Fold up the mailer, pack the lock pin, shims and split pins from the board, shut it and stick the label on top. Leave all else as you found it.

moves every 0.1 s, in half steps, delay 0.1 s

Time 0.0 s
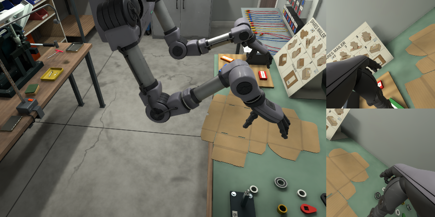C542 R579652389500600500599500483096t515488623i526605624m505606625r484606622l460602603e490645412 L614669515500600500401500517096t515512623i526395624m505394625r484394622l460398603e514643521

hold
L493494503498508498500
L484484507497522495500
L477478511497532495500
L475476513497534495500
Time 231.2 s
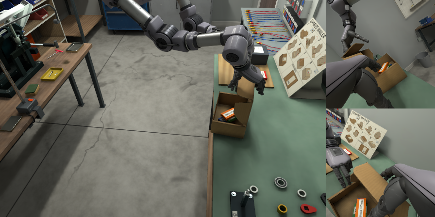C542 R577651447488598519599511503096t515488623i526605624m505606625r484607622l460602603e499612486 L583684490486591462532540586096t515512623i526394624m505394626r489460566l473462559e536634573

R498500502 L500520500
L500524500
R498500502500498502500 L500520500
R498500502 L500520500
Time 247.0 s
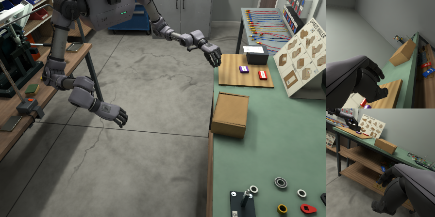C542 R435697452512596524598492484046t515517624i523577626m505578625r486578621l466578610e351664501 L569683545542578454465561571023t515473624i522435625m505434625r489460566l473462559e487668645

L552480552491464494500t500499500
L548484545491468494500i500499500
L548486545491468492500
L551484550490466492500
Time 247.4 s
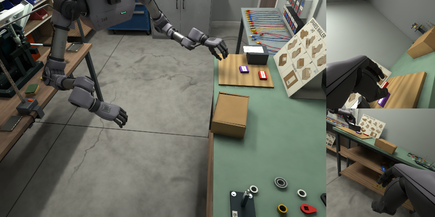C542 R435697452512596524598492484046t515517624i523577626m505578625r486578621l466578610e351664501 L580678556555573460452567557024t515473624i522434625m505433625r489460567l473462559e491664651

L558478555487464493500r500500499
L562478556485464493500
L563478559486462491500
L563480560486462491500
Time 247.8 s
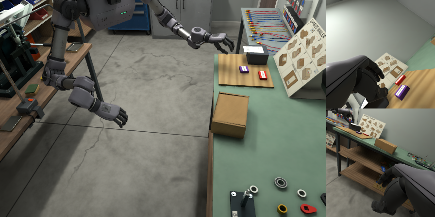C542 R435697452512596524598492484046t515517624i523577626m505578625r486578621l466578610e351664501 L591674567567567470444573538024t515473624i522434625m505433625r489460566l473462559e498657657

L562482562488462491500
L560486562488464491500
L549490549489470494500
L527494526495484497500
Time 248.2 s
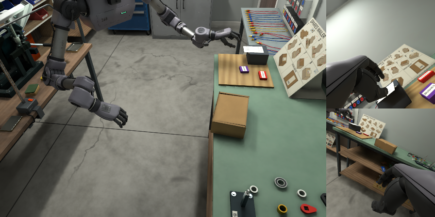C542 R435697452512596524598492484046t515517624i523577626m505578625r486578621l466578610e351664501 L605670580578560483442580516024t515473624i522434625m505433625r489460566l473462559e503655656

hold
hold
hold
hold
L502526502498498489500
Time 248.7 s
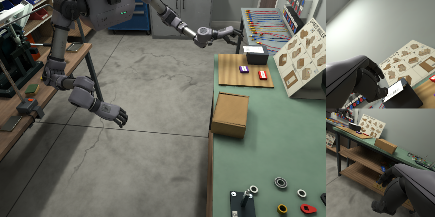C542 R435697452512596524598492484046t515517624i523577626m505578625r486578621l466578610e351664501 L608669584580559487442581510024t515473624i522434625m505433625r489460566l473462559e504655655

L503552503497498483500
L508566500497500485500
L517554497498502489500
L525534497
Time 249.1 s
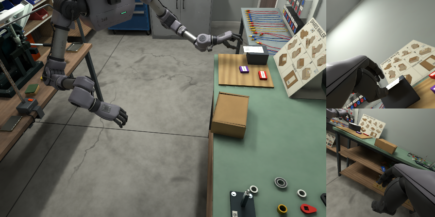C542 R435697452511596524598492484046t515517624i523577626m505578625r486578621l466578610e351664501 L609677584585552487449586508024t515473624i522434625m505433625r489460566l473462559e502659651

L528518496
L528506496
L528502496
L529498496
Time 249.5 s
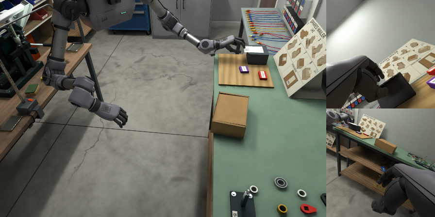C542 R435697452512596524598492484046t515517624i523577626m505578625r486578621l466578610e351664501 L614682583586550486451587508024t515473624i522434625m505433625r489460566l473462559e504661646

L528500496
L519500498
L506500499
L500500500
